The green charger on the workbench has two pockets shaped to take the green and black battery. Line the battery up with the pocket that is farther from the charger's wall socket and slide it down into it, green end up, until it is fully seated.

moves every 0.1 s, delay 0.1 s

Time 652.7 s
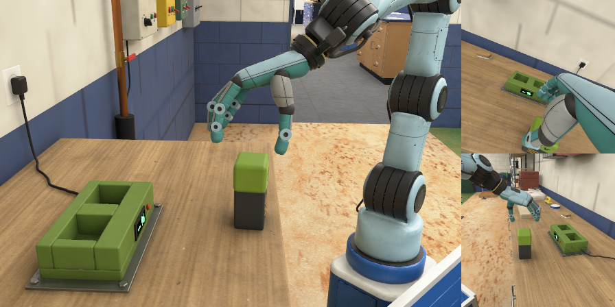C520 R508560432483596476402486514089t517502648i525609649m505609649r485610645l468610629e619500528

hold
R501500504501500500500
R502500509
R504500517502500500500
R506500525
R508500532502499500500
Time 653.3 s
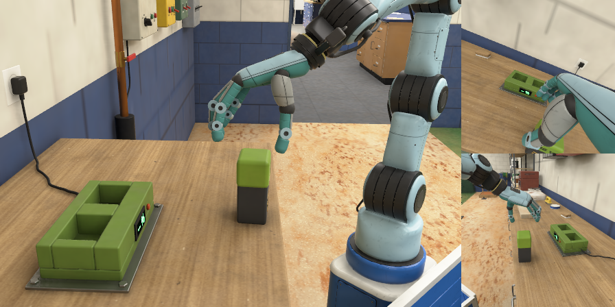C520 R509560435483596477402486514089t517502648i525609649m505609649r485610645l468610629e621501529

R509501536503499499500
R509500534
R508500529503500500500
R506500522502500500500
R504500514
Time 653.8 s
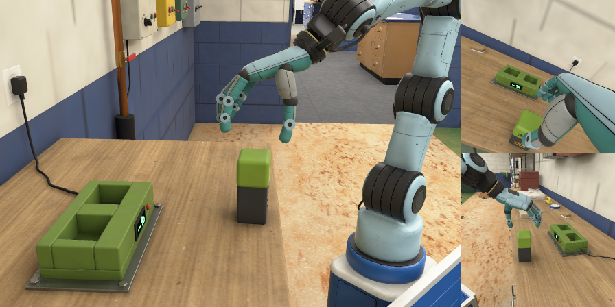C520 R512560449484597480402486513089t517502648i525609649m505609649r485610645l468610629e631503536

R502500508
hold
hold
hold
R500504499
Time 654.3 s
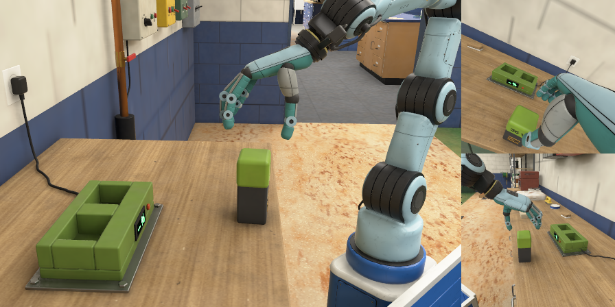C520 R513560453484597481402486512089t517502648i525609649m505609649r485610645l468610629e634504537

R499509498
R499518497
R498525497500501500500
R498530496
R497532494
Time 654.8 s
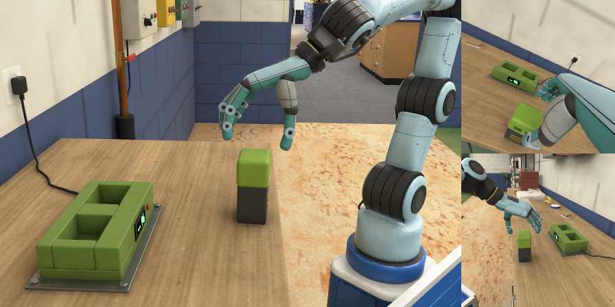C520 R513567452484597481402486513089t517502648i525609649m505609649r485610645l468610629e633504537

R497530494
R497527495
R498520496
R499514497
R500507498
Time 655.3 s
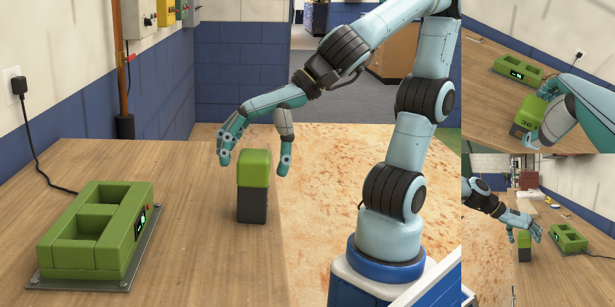C520 R512578450484597481402486513089t517502648i525609649m505609649r485610645l468610629e629503534

hold
hold
hold
Rt501504500i500496500m500497500r500497500l500496501
Rt501505500i500494500m500495500r500495500l500495501
Rt500505500i500494500m500495500r500495500l500495501
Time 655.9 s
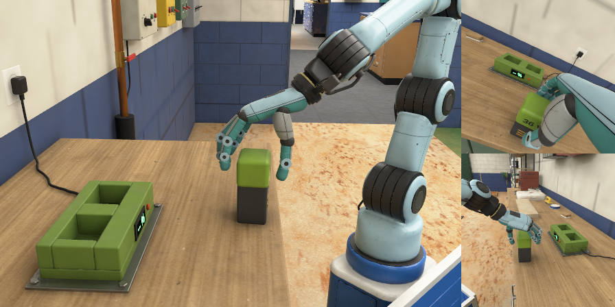C520 R512580450484597481402486513086t518504648i525607649m505608649r485609645l468606630e628503534

Rt500505500i500494500m500495500r500495500l499499499
Rt500505500i500494500m500495500r500495500l499502499
Rt500505500i500494500m500495500r500495500l499503498
Rt500504500i500495500m500495500r500495500l499504498
Rt500504500i500495500m500495500r500495500l499504498
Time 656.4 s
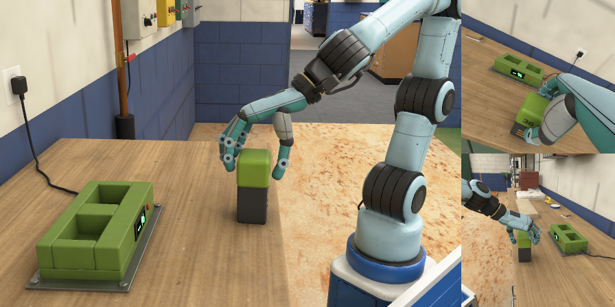C520 R512580450484597481402486513069t518512648i525597649m505599649r485601645l469599632e628503534

Rt500505500i500495500m500495500r500495500l499509498
Ri500495500m500495500r500495500
Rt500504500i500495500m500495500r500495500
Rt500499500i500501500m500495500r500495500
Ri500501500m500495500r500495500
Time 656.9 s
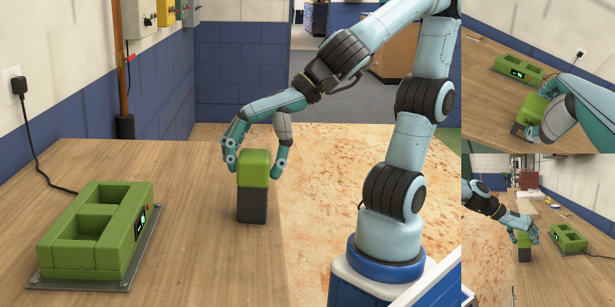C520 R512580450484597481402486513059t518516648i525592649m505592649r485593645l468605630e628503534

Rt500508499i500496499m500498499r500494500
Rt501524496i500487498m500494498r500497499l499501500
Rt503539491i500480496m500490497r500495499l499500500
Rt503542489i499479496m500489497r500494499
Rt503542489i499477495m500487497
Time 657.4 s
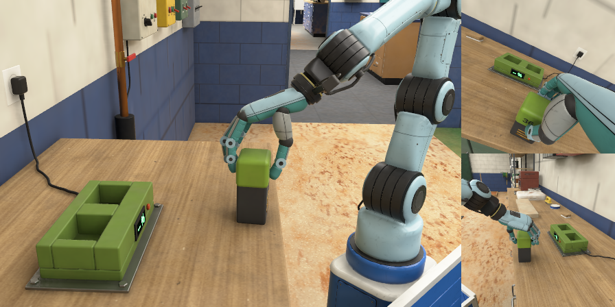C520 R512580450484597481402486513055t519518648i525591649m505590649r485590645l467605630e628503533

Ri499476495l500499500
Rt502541489
Rl500499500
hold
R500497500t501541489r501494499l500499500
R499492499
R497482498
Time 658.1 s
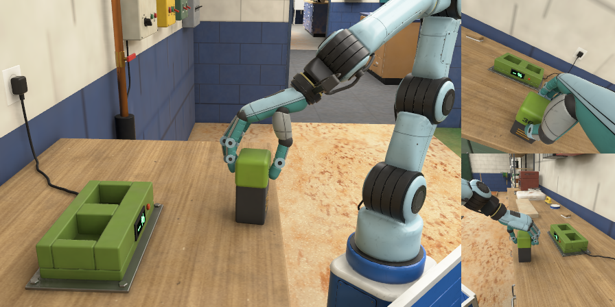C520 R512580450484597481402486513054t519519648i524591649m504590649r485589645l467604630e628503533

R495469497
R490456495t501542488i500477495l500499500
R484445492500499500500
R474443486
R464449480500498500500
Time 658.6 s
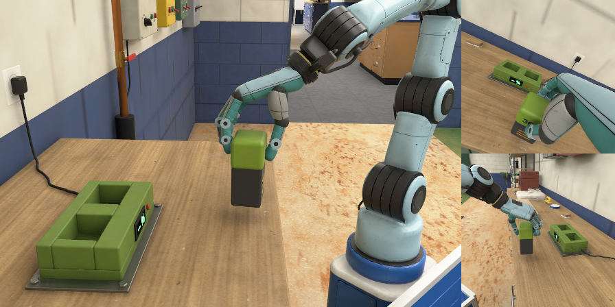C520 R508567448484597481402486513054t518518648i525590649m504589649r485589645l467602630e627502532

R455462474500498500500
R449474471500498500500
R445485469500498501500
R443492469500497501500
R442496468
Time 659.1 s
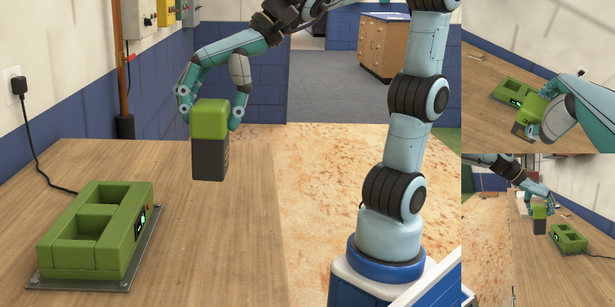C520 R489552437485597481401487510054t518518648i525590649m504589649r485589645l467602630e613498518

R442497468499497501500
R442498468
R442498469499498501500
R444499469500498501500
R447501470500498501500
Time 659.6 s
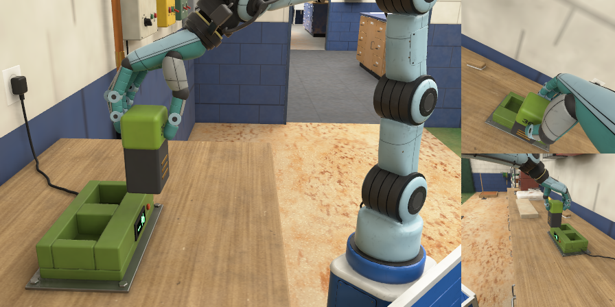C520 R464552423486597481401487506054t518518648i525590649m504589649r485589645l467602630e590499501

R454505474
R462509480
R474511486
R485511492
R494508496
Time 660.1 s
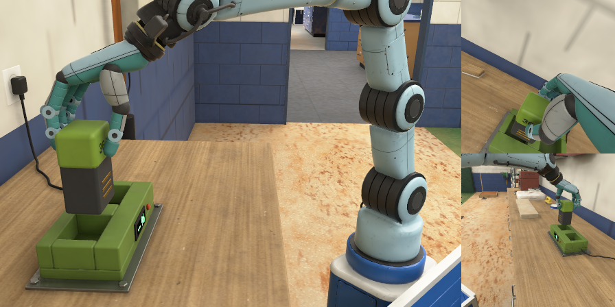C520 R445556412486597481401487504054t518518648i525590649m504589649r485589645l467602630e572505488

hold
hold
hold
hold
hold
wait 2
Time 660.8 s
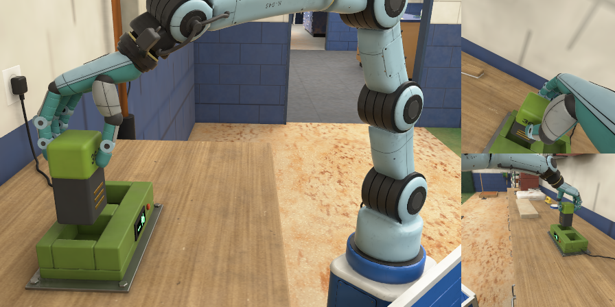C520 R443558411486597480401486504054t518518648i525590649m504589649r485589645l467602630e571505487

hold
R501500501500499500500
R502503501499498500500
R502508501499497499500t500542488m501488497l500499500
R502512500499497499500
R501515500
R501515500
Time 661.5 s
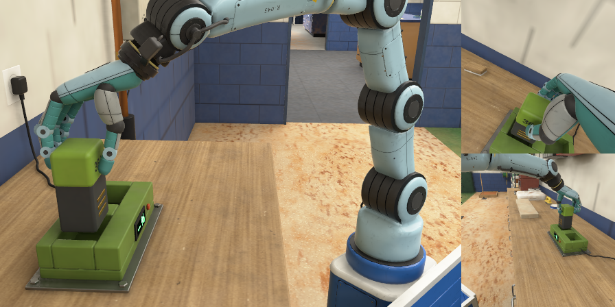C520 R443563411487597479401487501055t517518648i525590649m505590649r485590645l467601630e571505488

R501515501
R501520501500500500500
R500523501
R500525502
R500526503t502541489m500488497r500495499l500499500
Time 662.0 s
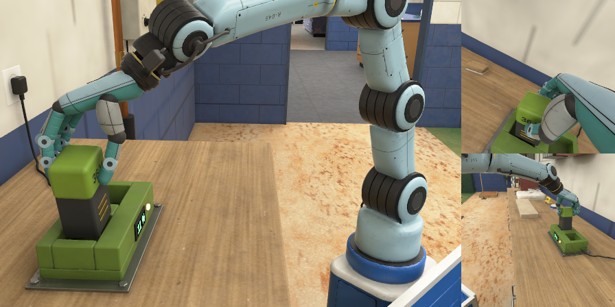C520 R444565410486597478401486501054t520519648i525592649m505590649r486589645l467601630e571505488

R500527504
R500527504
R500525505
R499522506
hold
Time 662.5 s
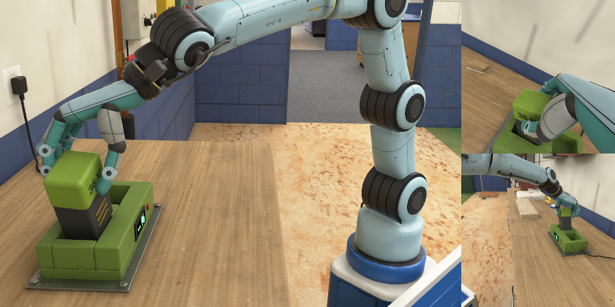C520 R444569409486596477401486500053t530521647i526593649m505590649r485587644l467600630e571505488

hold
hold
hold
R499513505t492539489r500496500l500499500
R499509504
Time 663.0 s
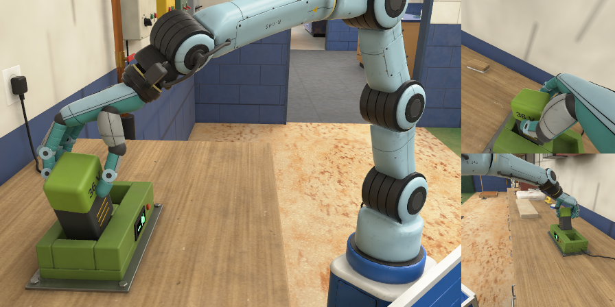C520 R444570409486596477401486500052t531521647i526593649m505590649r485587644l467600630e571505488

R500504503
R500499502501500499500r500495499l500499500
R500496503496500500500
R500494503491500501500
R500493503487500502500
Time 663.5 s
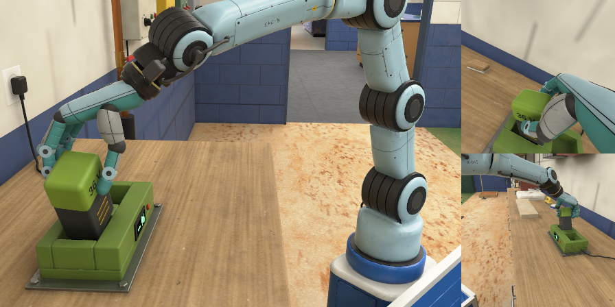C520 R444569410487596475401487501053t529521648i525592649m504590649r484586645l467598630e571505488

R499493501486500502500
R499492499489500502500
R499492498492500502500t498541488i500477495
R499493499
R499495501
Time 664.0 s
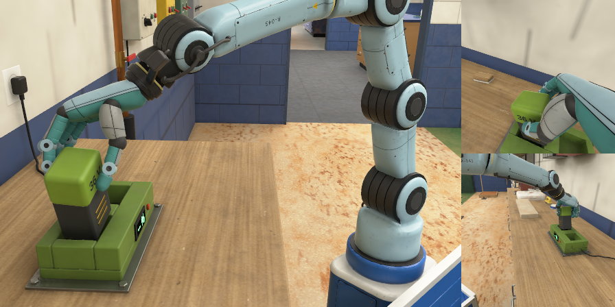C520 R444567409486591461401486503053t526520648i525591649m504589649r484586645l467598630e573504491

R499496502
Rt500541488
hold
hold
R499495503
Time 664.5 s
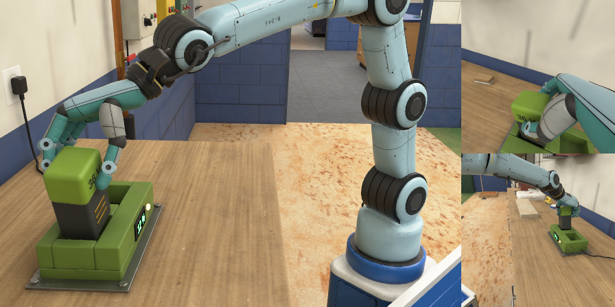C520 R444567409486590460401486503053t528520648i525591649m504589649r484586645l467598630e573504492

R499494506501500501500
R500493510503500501500
R500493513505500501500
R500493515507501501500
R500494515507501501500t499541488
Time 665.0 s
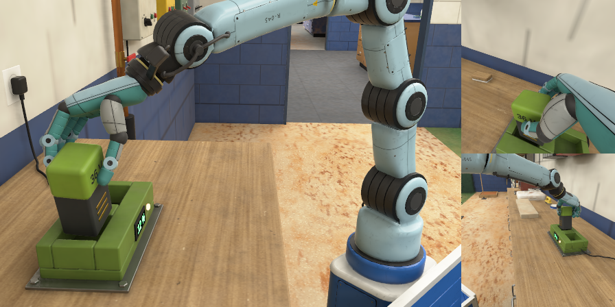C520 R444566412486592463401486502053t528520648i525591649m504589649r484586645l467598630e574504492

R500495515507500501500
R501496515506500501500
R501498514505500501500
R501498512505501501500
R500499512505500501500
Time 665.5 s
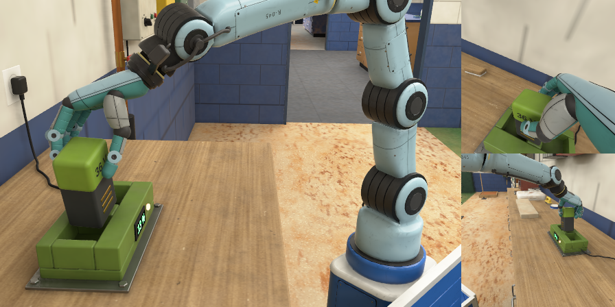C520 R444566418487595471401486501053t530520648i525592649m504589649r485586645l467598630e575503494

R500500512505500501500
R500501512505500501500
R500502512505501500500
R500503512505501500500
R500504511505501500500
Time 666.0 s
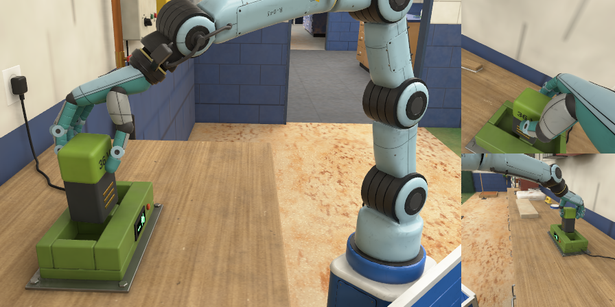C520 R444565423486596476401486500052t532520648i525592649m504588649r485585645l467598630e576503495

R500505509
R500505507
R499505505503500501500
hold
hold
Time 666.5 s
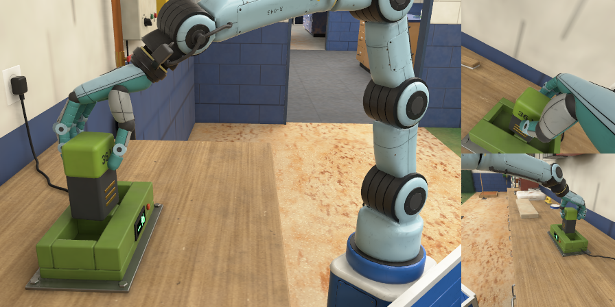C520 R444565426486597478401486500052t532520648i525592649m504588649r485585645l467598630e576503495

hold
R499502501
R499498500t494540489i499476495
R499493498
R498487495
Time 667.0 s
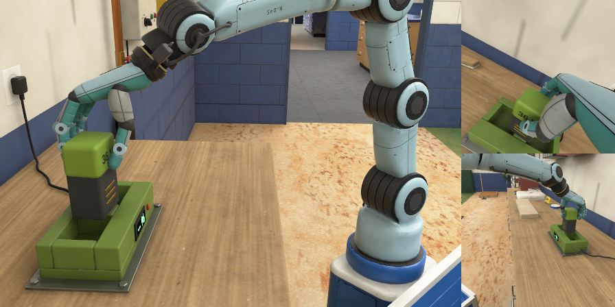C520 R444565426487597479401486499052t532520648i525591649m504588649r485585645l467598630e576503495

R498486489500500501500
R498488483499500501500
R499494479498499501500
R499497478497499501500
R499497479496499501500
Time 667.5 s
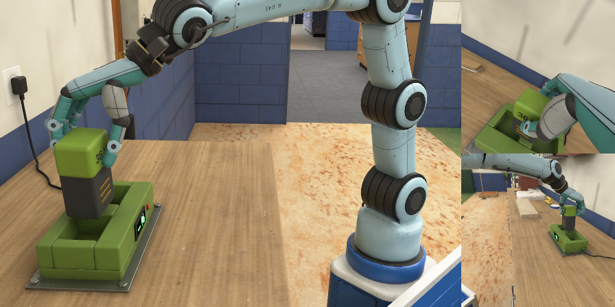C520 R443562420486597478401486499053t530520648i524591650m504588649r485586644l467598630e574503493

R499497481497499500500
R499497486498499500500
R500498491
hold
hold
